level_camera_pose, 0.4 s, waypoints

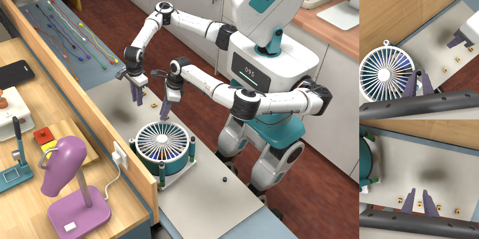R -184 1154 1220, -1 100 0, -62 0 78, 26. L -61 1088 1066, -27 96 -3, -10 0 99, 15. Base. Camera 1272, 0 72 69, 100 -1 0
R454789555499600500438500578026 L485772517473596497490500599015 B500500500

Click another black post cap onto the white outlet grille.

R453789555500600500438500578026 L485774517475597498490500599000
